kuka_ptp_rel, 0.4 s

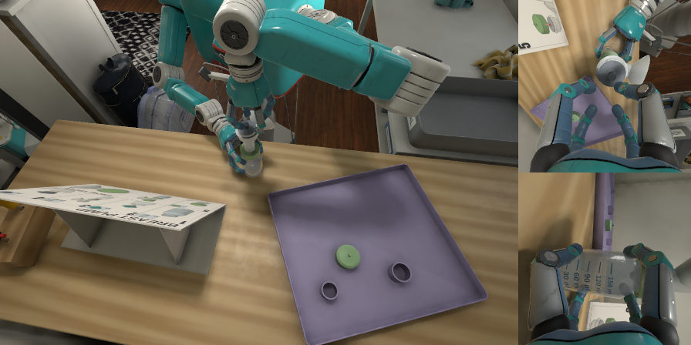R joints 51 -2 -64 86 29 -21 58, 359 280 53, 19 97 -15, 73 -3 69, 76, tips 0 -48 123, 43 0 123, 0 41 122, -46 0 123. L joints 92 82 -53 119 -64 107 -51, 364 303 247, -1 3 -100, -41 -91 -2, 39, tips 0 27 123, 25 0 123, 0 -25 123, -25 0 123. Torso joints 324. Base. Camera 629 558 663, -36 -33 -87, -63 77 -3

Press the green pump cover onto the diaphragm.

R: PTP_REL {A1 0.00, A2 0.09, A3 0.02, A4 0.10, A5 0.04, A6 0.00, A7 0.01}
R: GRIP(60.8)
R: SET_ring({ring_x 0.0, ring_y 0.0, ring_z -0.9})
L: PTP_REL {A1 -4.97, A2 11.14, A3 -0.85, A4 -6.91, A5 -3.36, A6 -0.14, A7 -19.71}
L: GRIP(85.9)
L: SET_thumb({thumb_x 0.0, thumb_y 12.9, thumb_z -0.2})
L: SET_index({index_x 12.3, index_y 0.0, index_z 0.1})
L: SET_middle({middle_x 0.0, middle_y -12.4, middle_z 0.2})
L: SET_ring({ring_x -12.8, ring_y 0.0, ring_z 0.1})
